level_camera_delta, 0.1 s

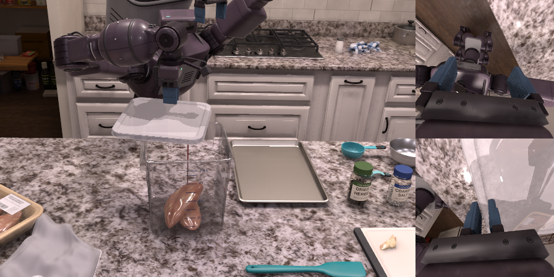R -87 491 1215, -1 100 1, -12 1 -99, 16. L 21 348 1606, 0 100 0, -68 0 -74, 94. Camera 782, 1 45 89, 100 -3 0

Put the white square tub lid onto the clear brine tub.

R524502474499482499493 L500500500500500500500
